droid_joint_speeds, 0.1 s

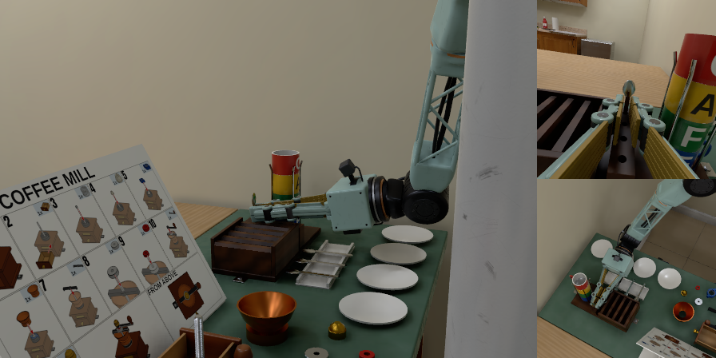R joints -6 67 87 -76 -70 26, 982 403 77, 27 94 -21, 96 -28 0, 11. Torso joints 162. Base. Camera -204 278 454, 96 9 -25, 9 -100 -1

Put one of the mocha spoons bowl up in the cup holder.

[0.00, 0.00, 0.00, 0.00, 0.00, 0.00, 0.87, 0.000, 0.000, 0.000, 0.00]
